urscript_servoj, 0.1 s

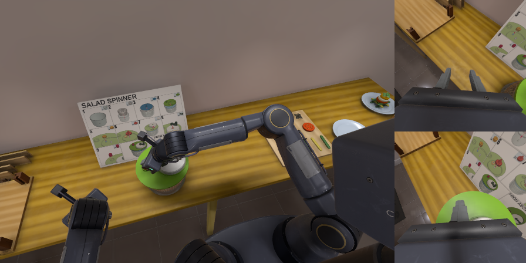R joints -23 72 57 75 95 -50 35, 449 315 162, 33 57 -76, 87 -50 0, 0. L joints 121 56 124 124 84 -75 55, 326 516 186, 49 42 -76, 64 -77 0, 45. Torso joints 523. Base. Camera -1 212 840, 62 -15 -77, -26 -97 -2
servoj([-0.3955, 1.2480, 0.9965, 1.3149, 1.6569, -0.8694, 0.6189]) # right
rq_move(255) # right
servoj([2.1137, 0.9787, 2.1613, 2.1663, 1.4716, -1.3031, 0.9605]) # left
rq_move(151) # left
set_torso([0.523])
set_base([0.000, 0.000, 0.0000])

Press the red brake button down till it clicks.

servoj([-0.3911, 1.2795, 0.9685, 1.3189, 1.6351, -0.8462, 0.6324]) # right
rq_move(254) # right
servoj([2.1111, 0.9791, 2.1570, 2.1620, 1.4709, -1.3017, 0.9579]) # left
set_base([0.000, 0.000, 0.0001])
